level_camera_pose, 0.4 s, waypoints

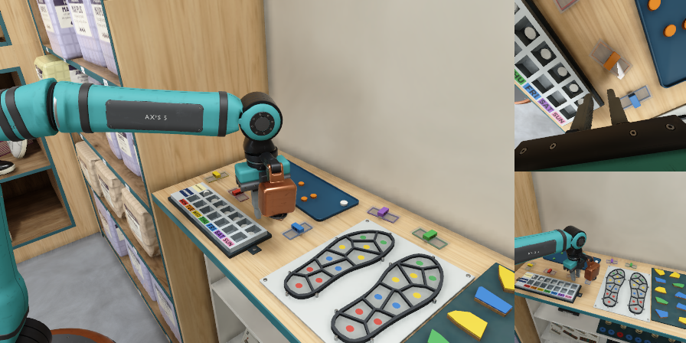R -15 474 721, 0 100 0, 96 0 30, 25. Camera 523, -3 46 89, 100 7 0
R496619430500600500596500530025

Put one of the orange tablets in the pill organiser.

R515618447500600500598500482025
